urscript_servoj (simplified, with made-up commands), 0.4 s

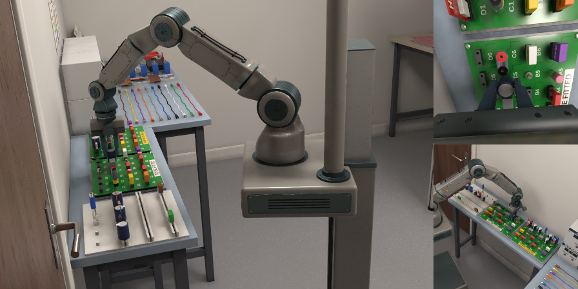R joints 11 49 -10 84 10 47 47, 628 -179 66, 1 -1 -100, -95 -31 -1, 28. Torso joints 575. Base. Camera 104 1454 725, 9 -93 -36, -100 -7 -6
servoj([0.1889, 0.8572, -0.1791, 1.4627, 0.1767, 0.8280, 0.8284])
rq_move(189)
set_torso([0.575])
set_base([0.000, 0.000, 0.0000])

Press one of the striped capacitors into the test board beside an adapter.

servoj([0.1926, 0.8843, -0.1743, 1.4577, 0.1806, 0.8076, 0.8245])
rq_move(255)
set_base([0.000, 0.000, -0.0001])
